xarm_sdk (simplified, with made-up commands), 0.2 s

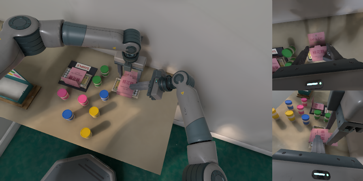R 664 3 848, -22 72 -66, 96 29 0, 0. L 704 49 842, 0 0 -100, 28 -96 0, 79. Base. Camera 356 -167 1566, 38 18 -91, 54 -84 6
right.set_servo_cartesian([663.9, 3.4, 847.9, -180.0, -49.0, 106.5])
right.set_gripper_position(0)
left.set_servo_cartesian([704.4, 49.2, 842.0, 179.9, 0.0, 16.5])
left.set_gripper_position(527)
base.move(0.0, 0.0, 0.0)

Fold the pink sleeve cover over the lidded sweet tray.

right.set_servo_cartesian([663.8, 5.3, 842.1, -180.1, -49.0, 106.6])
right.set_gripper_position(3)
left.set_servo_cartesian([705.1, 49.7, 834.9, 180.1, 0.0, 16.4])
left.set_gripper_position(507)
base.move(-0.2, 0.0, 0.0)
